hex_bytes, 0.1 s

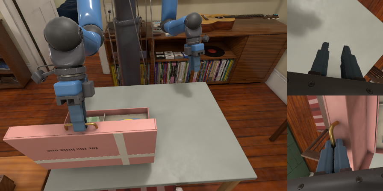R -173 344 263, 3 90 -44, -5 44 89, 7. L 251 470 712, 14 94 -32, 37 -34 -86, 26. Base. Camera 662, -1 68 74, 100 2 0

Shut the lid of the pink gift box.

8018197EC808805804EF4800800800800800800B8F800800800
